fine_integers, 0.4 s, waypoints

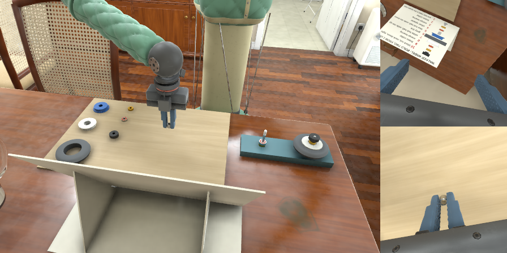R 813 -225 85, 0 0 -100, 10 99 0, 12. L 935 74 512, 30 -33 -90, 5 94 -33, 110. Camera 1414 -126 578, -77 -5 -64, -7 100 1
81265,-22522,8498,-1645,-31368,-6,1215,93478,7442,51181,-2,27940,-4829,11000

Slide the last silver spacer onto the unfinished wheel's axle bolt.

81479,-8012,11251,-1651,-31383,-18,816,93441,7490,51212,0,27933,-4814,11000
